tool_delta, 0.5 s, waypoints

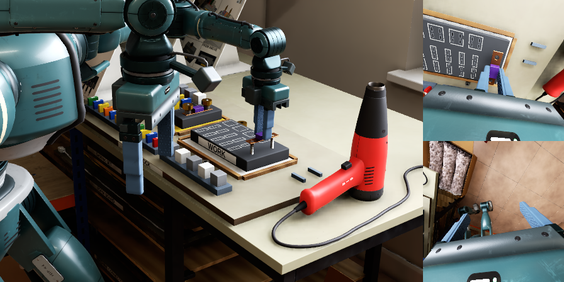R -76 399 844, 0 100 0, -26 0 -96, 110. L 123 614 1475, -1 100 1, 58 1 -81, 18. Base. Camera 1491, 0 40 92, 100 -1 0

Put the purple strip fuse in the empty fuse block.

R500500500 L500500508500500500482 B500500500
